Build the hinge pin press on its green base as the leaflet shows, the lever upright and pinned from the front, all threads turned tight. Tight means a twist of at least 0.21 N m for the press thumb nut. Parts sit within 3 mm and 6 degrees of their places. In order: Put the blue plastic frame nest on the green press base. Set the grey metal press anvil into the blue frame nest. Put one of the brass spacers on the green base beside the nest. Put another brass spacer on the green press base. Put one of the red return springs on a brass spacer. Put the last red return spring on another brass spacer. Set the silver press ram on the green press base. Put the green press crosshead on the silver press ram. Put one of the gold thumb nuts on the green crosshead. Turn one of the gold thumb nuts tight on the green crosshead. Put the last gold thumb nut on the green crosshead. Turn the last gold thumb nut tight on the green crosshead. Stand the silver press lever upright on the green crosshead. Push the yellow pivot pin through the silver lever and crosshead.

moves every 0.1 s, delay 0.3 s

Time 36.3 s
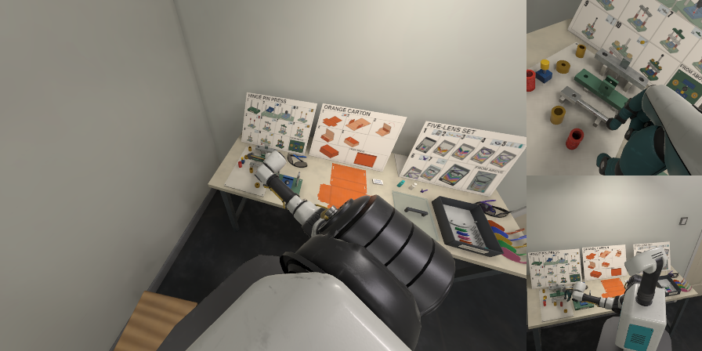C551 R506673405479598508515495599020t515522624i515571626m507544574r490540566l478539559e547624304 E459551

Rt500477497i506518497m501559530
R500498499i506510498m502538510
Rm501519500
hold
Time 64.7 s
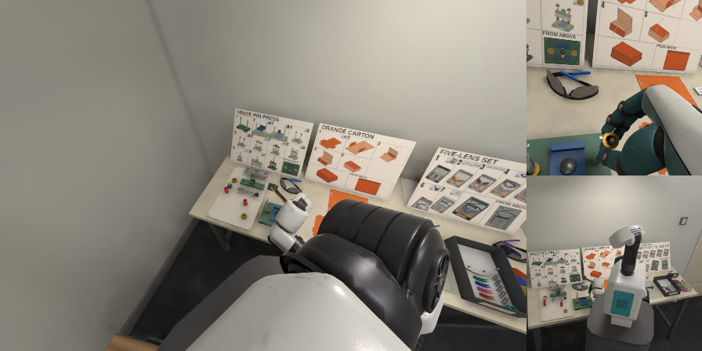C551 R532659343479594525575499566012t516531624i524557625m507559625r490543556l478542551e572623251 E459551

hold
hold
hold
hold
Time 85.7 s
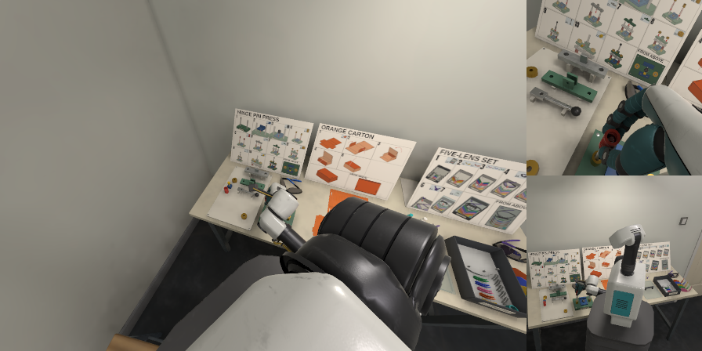C551 R508658350468594509531501595012t516531625i523558625m507558625r490543556l478542551e564628259 E459551

R499484501t499512496i499497499
R499483500t499510497i500498499m499493497
R498485500
R498490500
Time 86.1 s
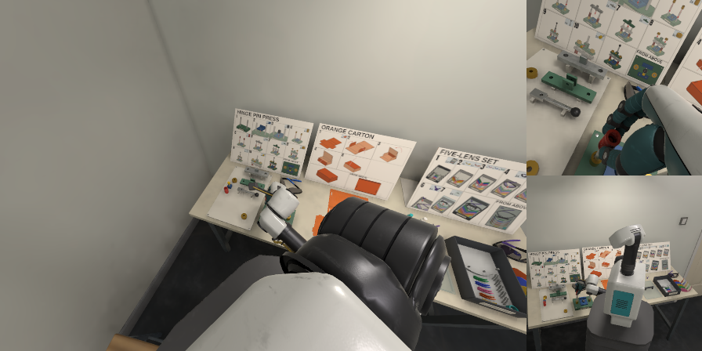C551 R508656350468594509531502595012t515531625i523558625m507559625r490543556l478542551e565628259 E459551

R498494500t500509498
hold
hold
hold
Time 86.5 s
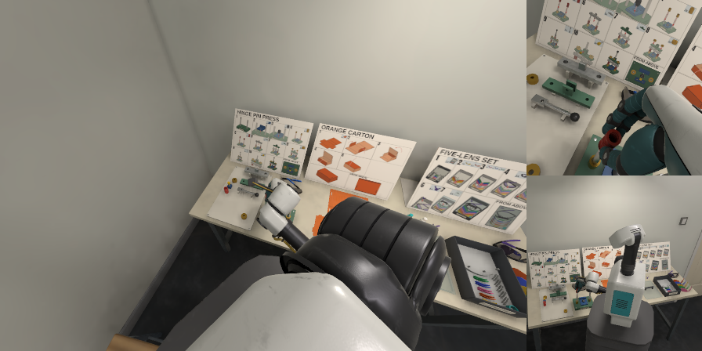C551 R508651350468594509531502595012t515531624i524558625m506559626r490543556l478542551e565628262 E459551

R498500500
R498502501499500498500
R498503501498500497500
R498504500
R498504500
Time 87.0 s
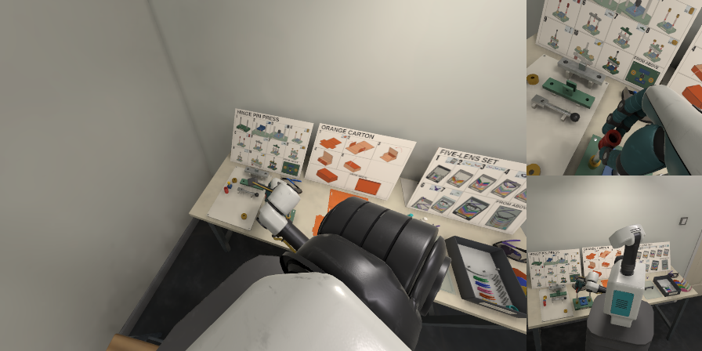C551 R508651350468595509531502595012t515531625i524558625m506559625r490543556l478542551e565628262 E459551

R499504500
R499504500
R499504500
R498504500
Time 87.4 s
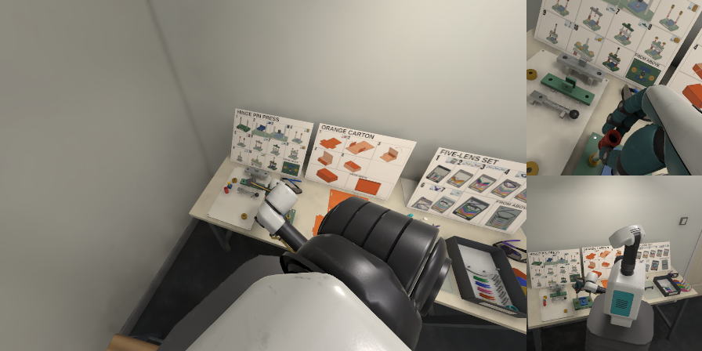C551 R508653350471595507531502595012t515531625i524558625m506559625r490543556l478542551e563629262 E459551

R498504499
R499504499
R499504500
R499504500
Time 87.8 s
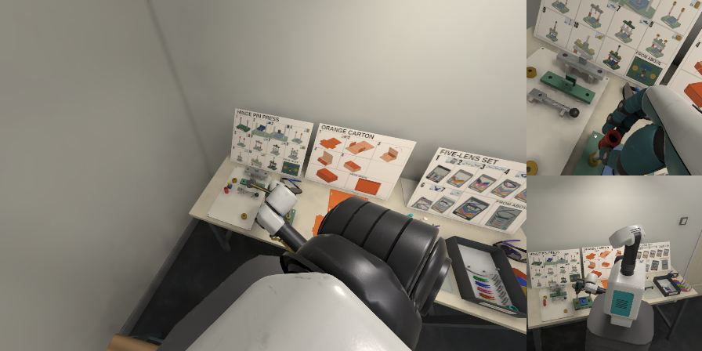C551 R508656350471595507531502595012t515531625i524558625m506559625r490543556l478542551e563628261 E459551

R499504500
R499504500
R498504500
R498504499t501510497i499497499
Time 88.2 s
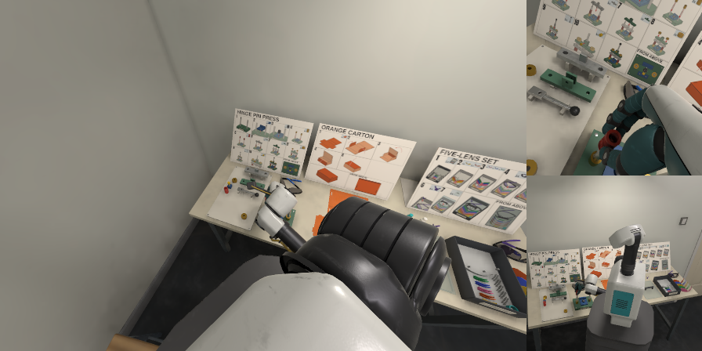C551 R508658350471595507531502595012t515531625i524558625m506559625r490543556l478542551e563628260 E459551

R499499500t501512496i499496499m500493497
Rt501513496m500492497
hold
Rt500512497
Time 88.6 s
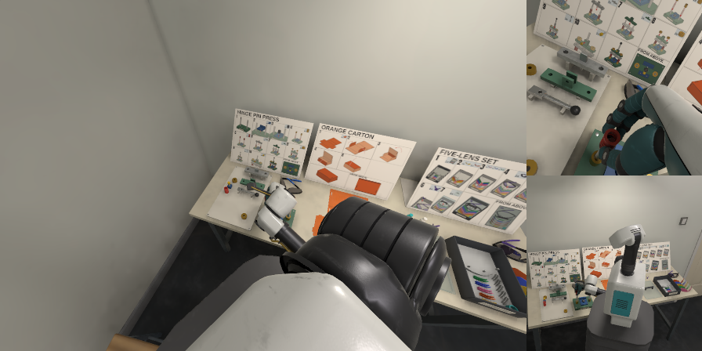C551 R508659350471595508531502595012t516531624i524558625m506558625r490543556l478542551e562629260 E459551

hold
hold
R498494499t499511497m500493497
R498488499t499509497i499497499m500494497
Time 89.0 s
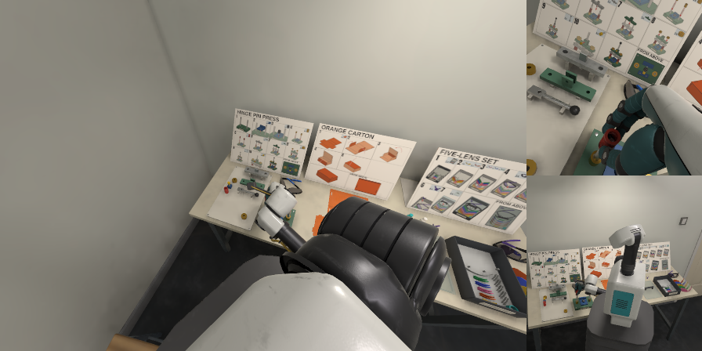C551 R508658350471595507531502595012t516532624i524558625m506558625r490543556l478542551e563628260 E459551

R498483500501500499500
R499483500
R499486499
R498490499
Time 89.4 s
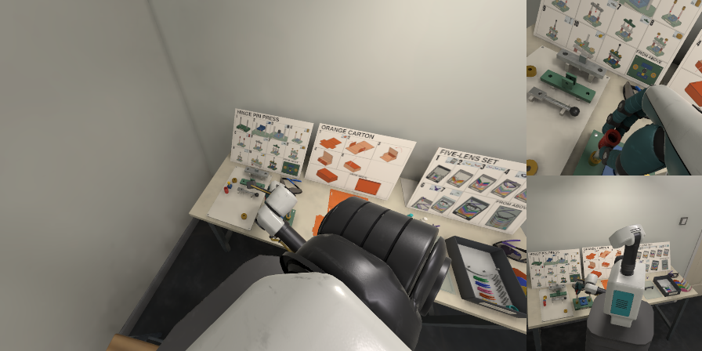C551 R508656350471595507531502595012t515531624i524558625m506559625r490543556l478542551e562629260 E459551

R498494500
hold
hold
hold
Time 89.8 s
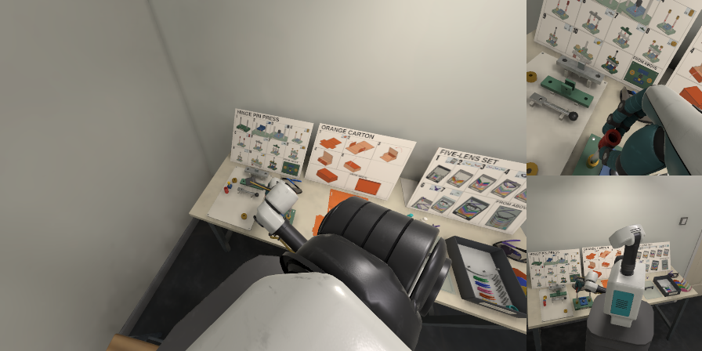C551 R508651350471595508531501595012t515531624i523558625m506558625r490543556l478542551e562629262 E459551

R499499500
R500500500499500500500
R500501500
R499503500499500500500
R498504500
R498504500
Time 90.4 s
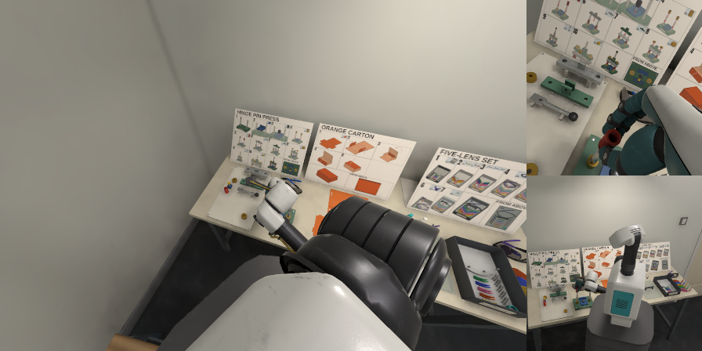C551 R508651350471596508531502595012t515531624i523558625m506558625r490543556l478542551e562629262 E459551

R499504499
R499504499
R498504500
R498504500
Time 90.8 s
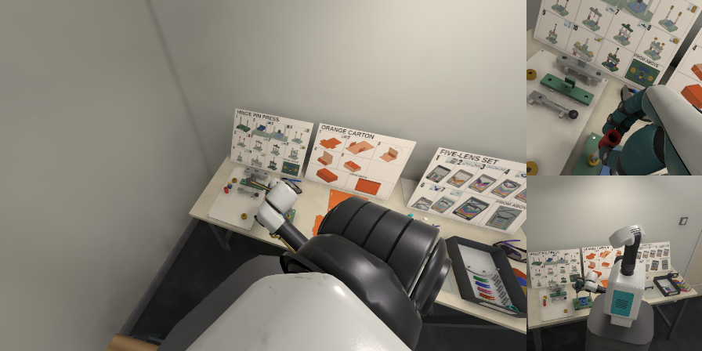C551 R508653350471596507531503595012t515531624i523558625m506558625r490543556l478542551e563629262 E459551

R499504500t501509498
R499504500
R499504500
R498504500
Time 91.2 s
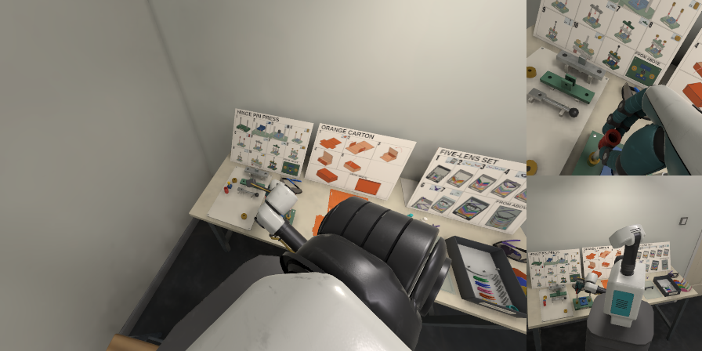C551 R508655350471596507531503595012t515531624i523558625m506558625r490543556l478542551e562629261 E459551

R498504500
R499504500
R499504499
R499504499
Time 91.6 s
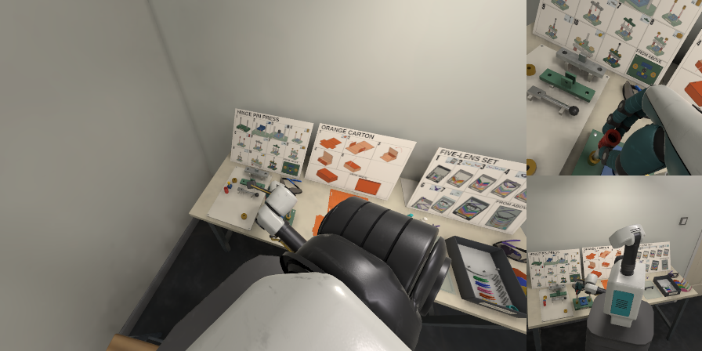C551 R508657350471596507531503595012t516531624i523558625m506558625r490543556l478542551e562629261 E459551

R499504499
Rt500511497m499493497
R499499500t499513497i499496499
Rt499513496
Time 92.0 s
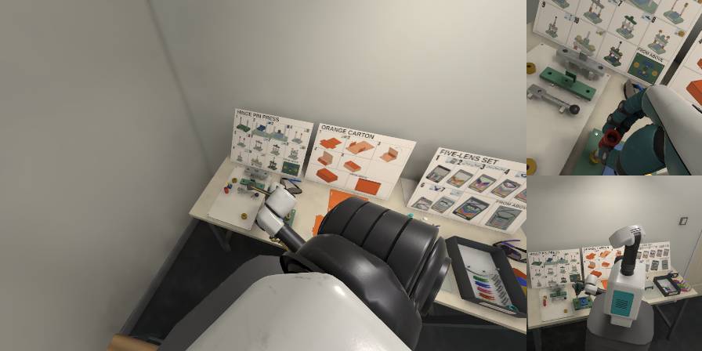C551 R508659350471595507531502595012t516531624i523558625m507558625r490543556l478542551e562629260 E459551

R499499500500500500500m500492497
hold
hold
hold
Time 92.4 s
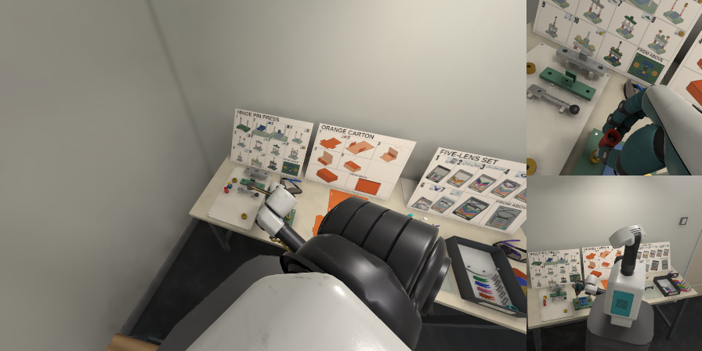C551 R508659350471596507531503595012t516532624i523559625m506558625r490543556l478542551e563628260 E459551

R498499499t500508498i499496499m500493497
R497500499
R497502499
R497501499t501509498
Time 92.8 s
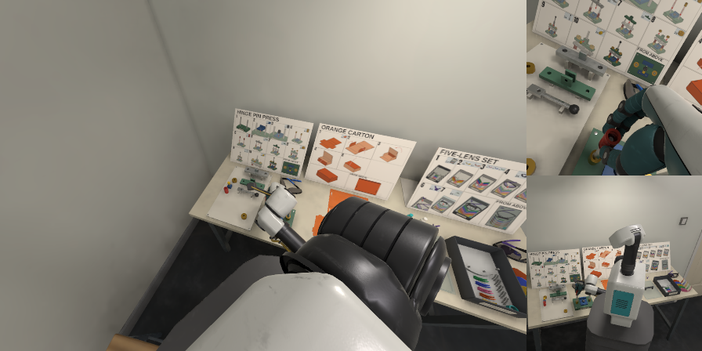C551 R508659350471595507531503595012t515532624i523559625m506559625r490543556l478542551e563628260 E459551

R497500500t501510497i499495498m499492496
Rt502512497m499491496
R498500501
hold
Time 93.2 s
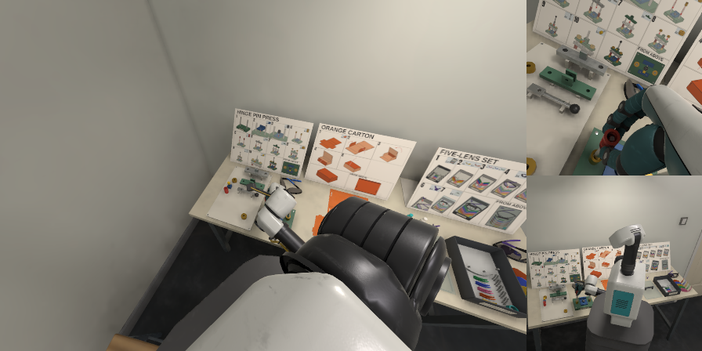C551 R508659350471595507531502595012t515532624i523559626m506559625r490543556l478542551e562629259 E459551

R499499500i499495498
R500499499t501508498i500496499m500493497
hold
R499499499
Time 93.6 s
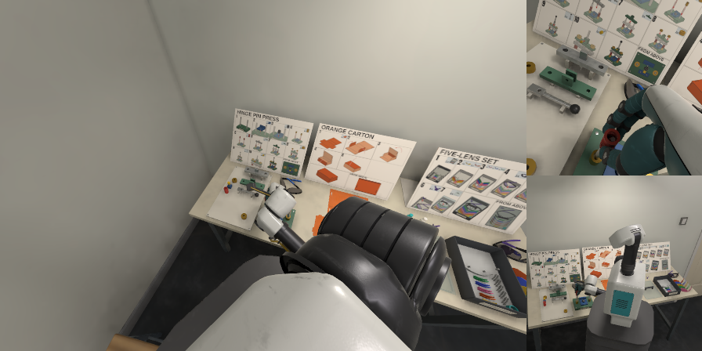C551 R508659350471595507531502595012t515532624i523559625m506558625r490543556l478542551e562629260 E459551

R498499498
hold
R497499499
Rt501510497i498495498m500492496
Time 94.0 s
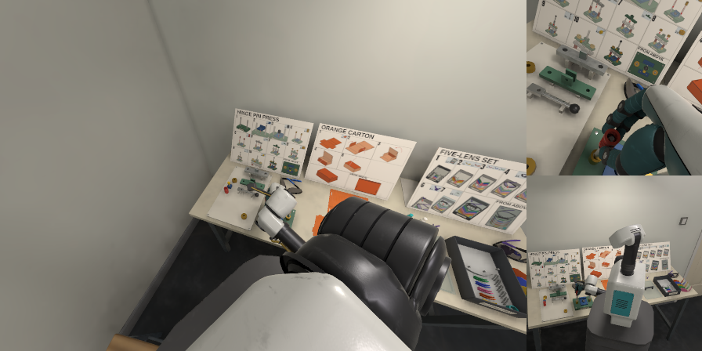C551 R508659350471595507531502595012t515532625i524559625m506558625r490543556l478542551e563628260 E459551

R498499500t501512497m500491496
Ri499494498
hold
hold
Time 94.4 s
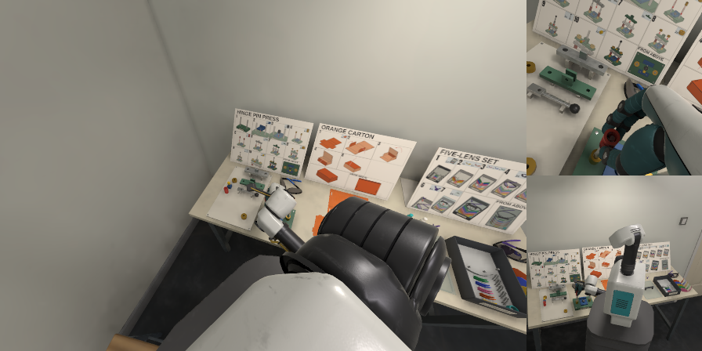C551 R508659350471595507531502595012t515532624i524559625m506559625r490543556l478542551e562629259 E459551

hold
R498499500499500500500
R498500500
hold
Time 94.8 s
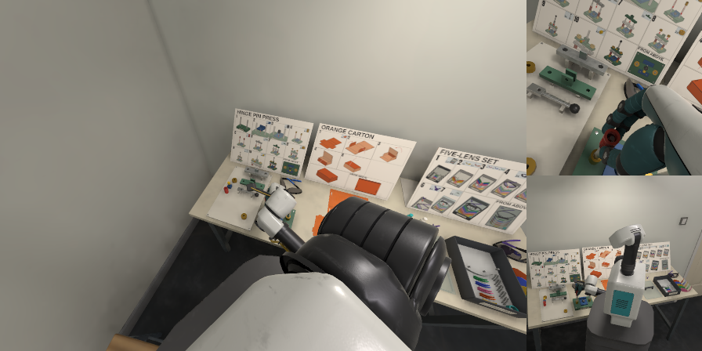C551 R508659350471595507531502595012t515532625i524558625m506559625r490543556l478542551e562629259 E459551

hold
R498500500
R498506500500500501500
R498513500
R498520499
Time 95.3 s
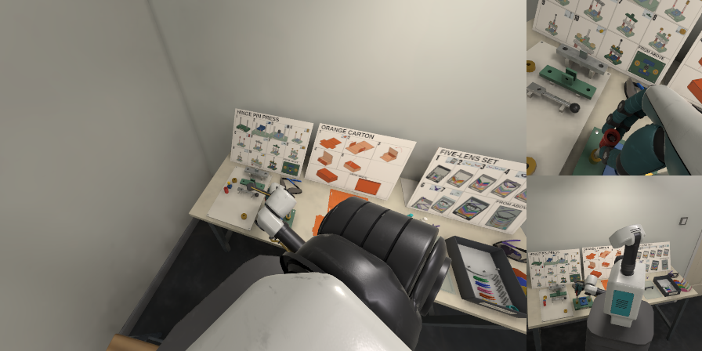C551 R508660350471596506531503595012t515532625i524558625m506559625r490543556l478542551e562629260 E459551

R498524499
R497523499
R497520500
R497514500
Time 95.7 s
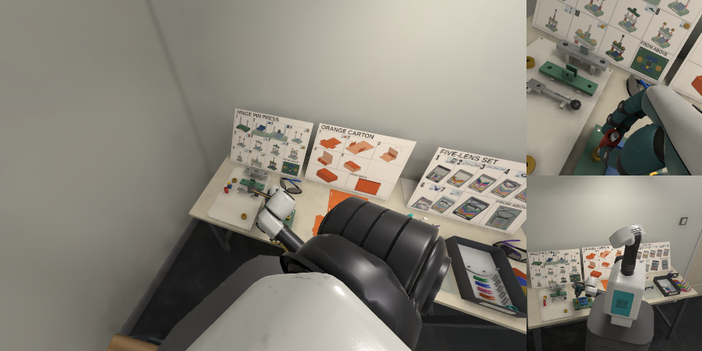C551 R508665350470595506531503595012t515532625i524558625m506559625r490543556l478542551e562628259 E459551

R497509500t503512497
hold
hold
hold
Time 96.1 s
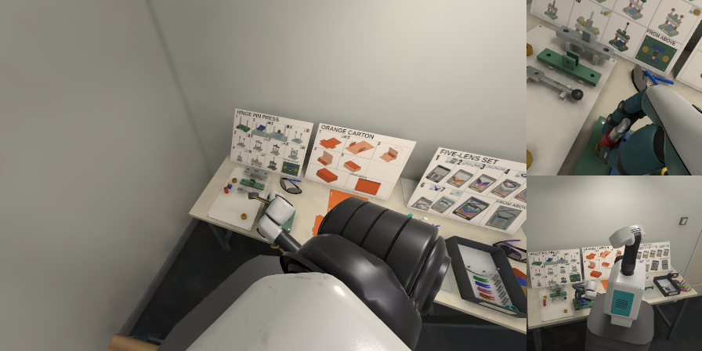C551 R508673350470595506531503595011t514532625i524558625m506559625r490543556l478542551e561629257 E459551

R498499500
hold
R498499500
hold
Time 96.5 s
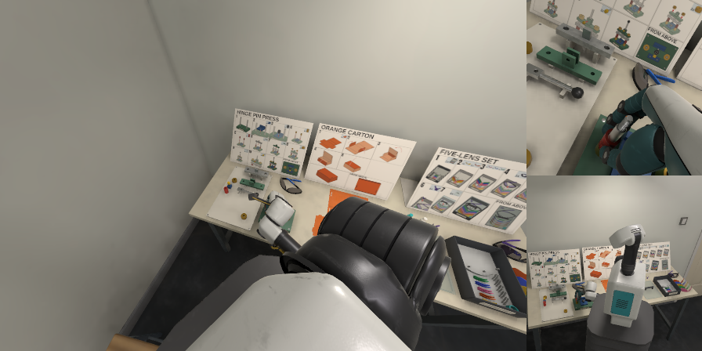C551 R508674350470595506531503595011t515532625i524558625m506559625r490543556l478542551e561629257 E459551

Rt502507498i499497499m500494498
Rt500501500i500499500m500499500
R498499500t500498500i500502500m500502500
Rt500496500i500504500m500504500
Rt500493500i500509500m500508500r500499501l500499501
Ri500509500m500509500r500500503
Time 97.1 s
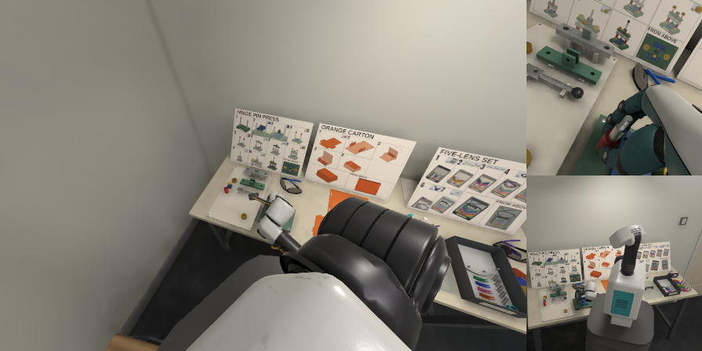C551 R508674350470595506531503595013t515531625i524559626m506559626r490543556l478542551e561629257 E459551

Rt500497500i500505500m500506500r500499504l501498505
Rm500502500l501499503
Rr500497504l501499506
Rr500498504
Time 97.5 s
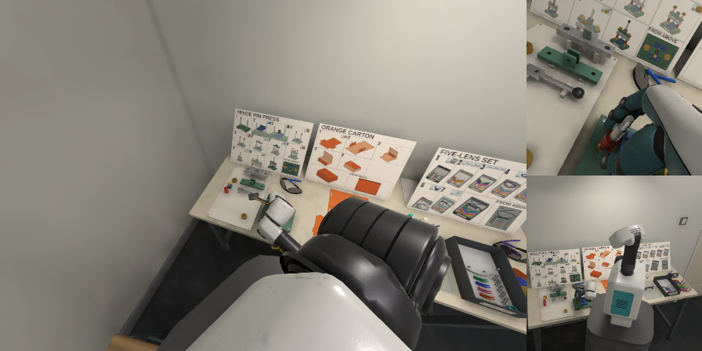C551 R508674350470595506531503595027t515525625i524567626m506567626r490542557l478541551e561629257 E459551

R500496500r500498503l500499504
R501488499r500500502
R499482501501498500500r500500502
R490479507501493499500
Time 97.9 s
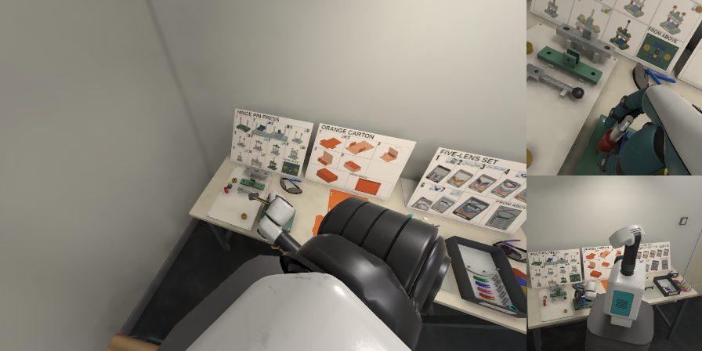C551 R508674350470595506531503595030t515524625i524569626m506569626r490540563l479539558e561629257 E459551

R479481514501487499500r500501501
R469486520500483499500
R465493523500481499500i500501500
R463495523501481499500
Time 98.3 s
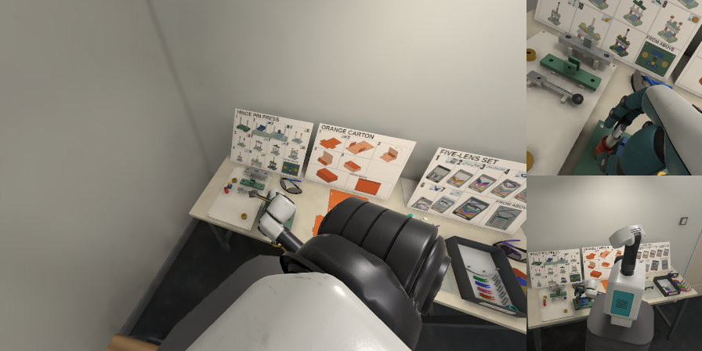C551 R507668351470595506527503596030t515524625i524569626m506569626r490540566l478539560e562628259 E459551

R463496523501481499500t500499500m500501500
R463497522501481500500
R464499523501481500500i500501500
R465501522501481499500
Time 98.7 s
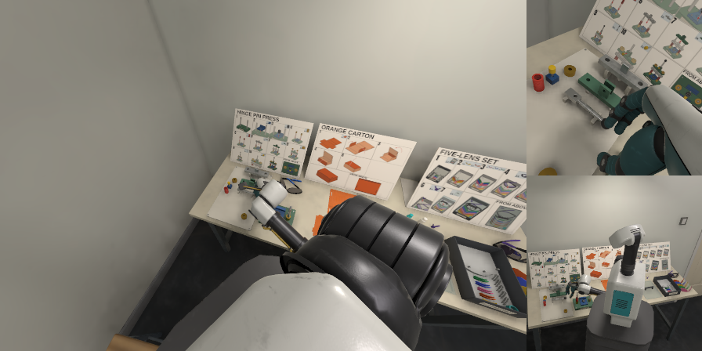C551 R494665359471596499502502600030t515524625i524569626m506569626r490540566l478539560e554631271 E459551

R465504522501481499500t500499500i500501500m500501500
R465508521501481500500
R467512520501481500500
R469516519501481500500
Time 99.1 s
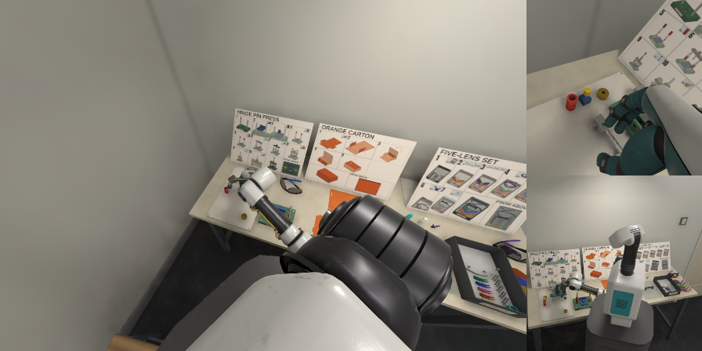C551 R479665369473596492474501597032t515524625i524570626m506570626r490540566l478539560e543632283 E459551

R471518517501483500500
R476516513501486499500
R483511509501489499500
R489506505501493500500
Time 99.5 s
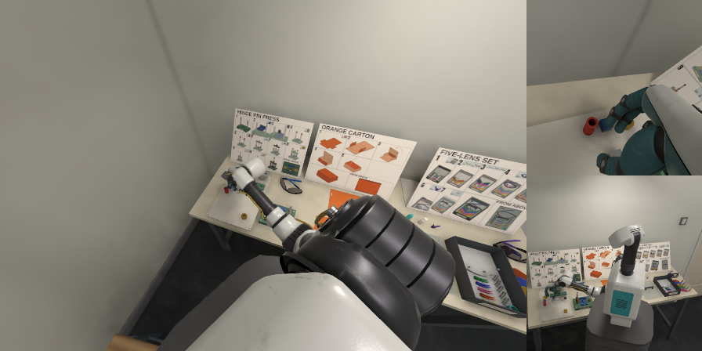C551 R466670377477596486448500586033t515523625i524571626m506571626r490540566l478539560e531629295 E459551

R495503502
R498500499501499500500
hold
R500498499
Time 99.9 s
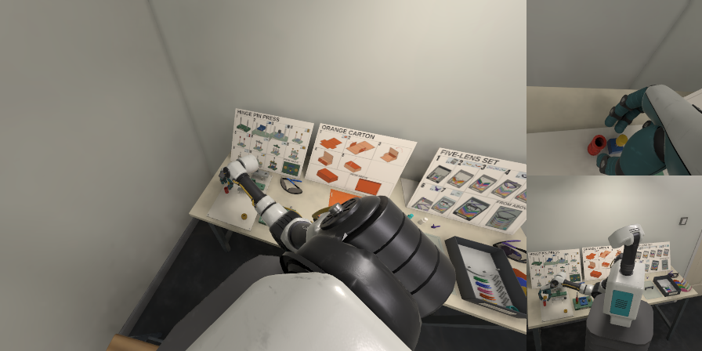C551 R458676381481597483435500576033t515523625i524571626m506571626r490540566l478539560e523625302 E459551

hold
hold
hold
hold
R502498498
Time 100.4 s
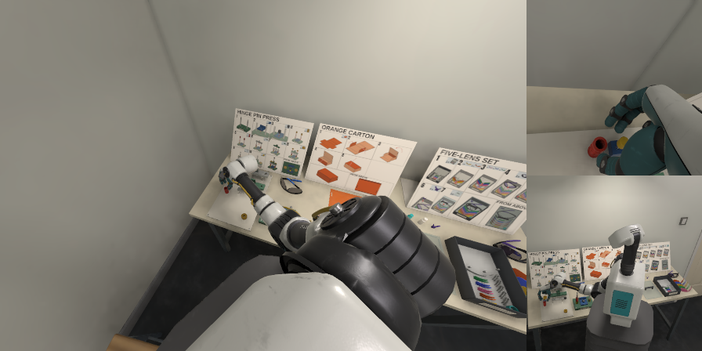C551 R458676382481597483434500575033t515523625i524571626m506571626r490540566l478539560e523625303 E459551

hold
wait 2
R498504497
R497511496
R496514495
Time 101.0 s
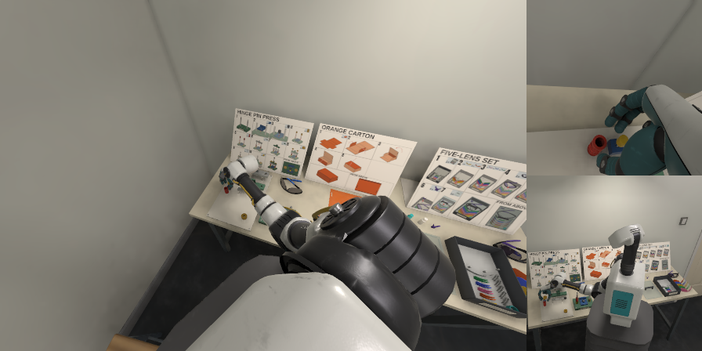C551 R458676382481597483434500575033t515523625i524571626m506571626r490540566l478539560e523625303 E459551

R497513496500500500500
R497509497
R498506497
R499502498
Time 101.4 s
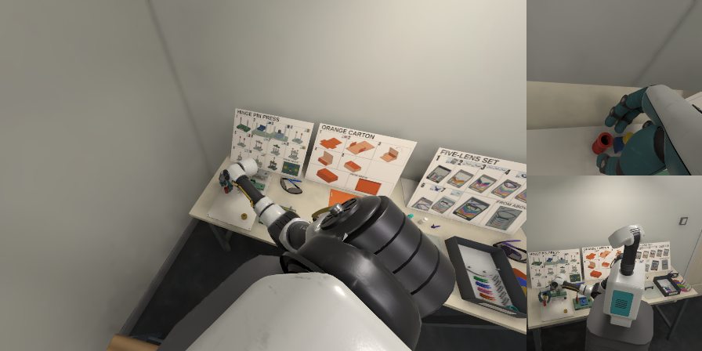C551 R457681381481597483434500575033t515523625i524571626m506571626r490540566l478539560e522625302 E459551

hold
hold
Rt500507500i500494500m500494500
hold
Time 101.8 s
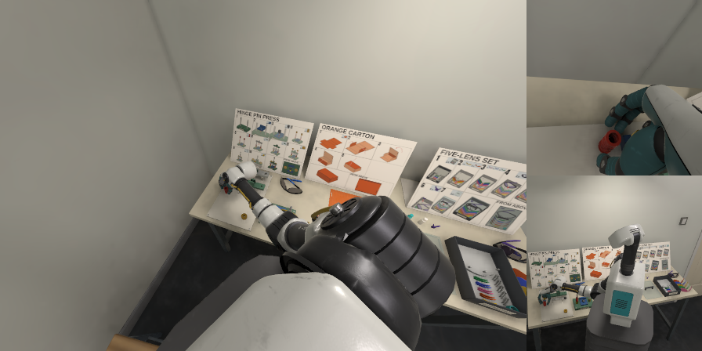C551 R456684380481597483434500575033t515523625i524571626m506571626r490540566l478539560e521625302 E459551

Rt500507500i500494500m500494500
Rt500505500i500494500m500494500
Rt500506500i500494500m500494500
Rt500506500i500494500m500494500
Rt500502499i499498499m500498499
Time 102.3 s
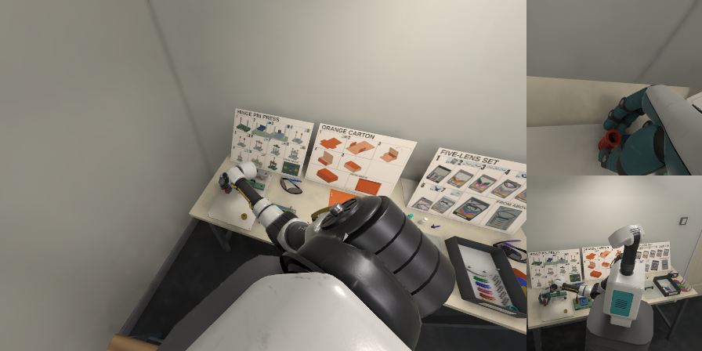C551 R456684380481597483434500575021t515529625i524565626m506565626r490540566l478539560e521625302 E459551

Rt501507497i499496498m500497498r500500499l501500499
Rt501513496i499494498m500495497r500500497l501500497
Rt502515495i499493498m500494497
Rr500500497l501500497
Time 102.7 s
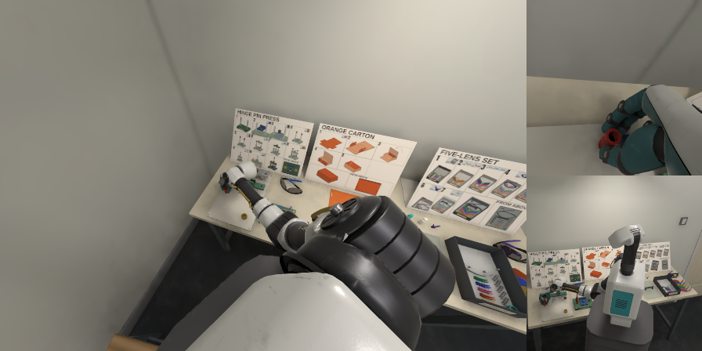C551 R456684380481597483434500575014t515532625i524560626m506560626r490540566l478539560e521625302 E459551

Rt501513496r500500497l501501497
Rm499493497
Rr500500497l500500498
Rl500500498
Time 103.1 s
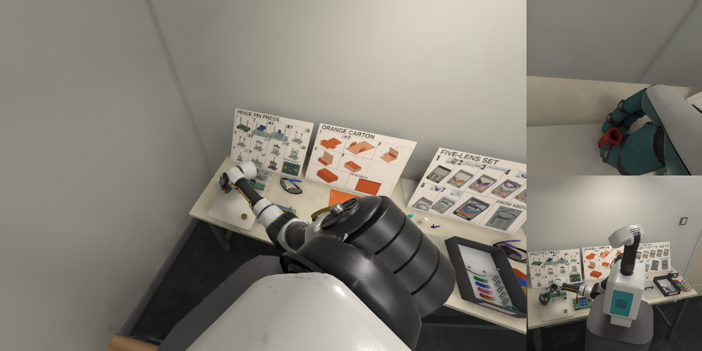C551 R456684380481597483434500575011t515534624i524560626m507561625r490540563l479539557e521625302 E459551

Rr500501497l500500498
hold
hold
Rr499501499l500501499
